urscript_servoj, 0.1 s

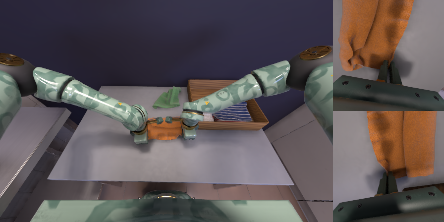R joints 104 19 -130 110 -120 60 -17, 406 -90 815, 6 2 -100, 99 11 6, 3. L joints 102 24 -128 116 87 -64 32, 386 102 815, 7 -4 -100, -99 -10 -7, 8. Torso joints 310. Base. Head 0 52. Camera 151 0 1339, 62 0 -79, 0 -100 0
servoj([1.8166, 0.3305, -2.2662, 1.9251, -2.0883, 1.0540, -0.2998]) # right
rq_move(249) # right
servoj([1.7764, 0.4192, -2.2327, 2.0291, 1.5197, -1.1104, 0.5538]) # left
rq_move(237) # left
set_torso([0.310])
set_base([0.000, 0.000, 0.0000])
set_head([0.0003, 0.9076])

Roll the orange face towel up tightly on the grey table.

servoj([1.8306, 0.3373, -2.2630, 1.9396, -2.0862, 1.0614, -0.2956]) # right
rq_move(253) # right
servoj([1.7925, 0.4267, -2.2333, 2.0390, 1.5316, -1.1173, 0.5505]) # left
set_base([0.000, 0.000, -0.0001])
set_head([0.0021, 0.9068])
